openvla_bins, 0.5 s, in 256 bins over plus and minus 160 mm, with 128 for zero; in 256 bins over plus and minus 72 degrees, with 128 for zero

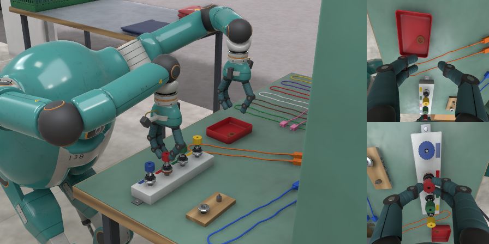R -43 83 1254, 0 90 43, -76 -28 59, 15, tips 0 -16 144, 12 15 146, -12 16 146. L 160 -49 1465, 0 91 42, 76 27 -59, 40, tips 0 29 145, 12 -28 146, -12 -28 146. Base. Camera 704, 0 -91 -42

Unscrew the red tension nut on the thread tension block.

129 127 130 128 33 83 0 128 120 131 128 134 130 128 135 131 128 128 128 128 128 128 81 128 128 128 128 128 128 128 128 128 128 128 128
